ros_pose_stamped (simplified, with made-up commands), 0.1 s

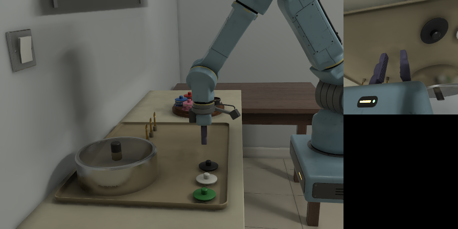R 465 125 60, 1 1 -100, -11 99 1, 29. Base. Camera 369 1107 457, 18 -94 -30, -98 -18 -5
pose: {position: {x: 0.4654, y: 0.1245, z: 0.0602}, orientation: {x: -0.054, y: 0.999, z: 0.004, w: 0.003}}
gripper: {position: 0.0287}
base: {forward: 0.0000, left: 0.0000, turn_left: 0.000}

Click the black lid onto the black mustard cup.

pose: {position: {x: 0.4538, y: 0.1737, z: 0.0550}, orientation: {x: -0.057, y: 0.998, z: 0.004, w: 0.001}}
base: {forward: 0.0001, left: -0.0002, turn_left: 0.000}
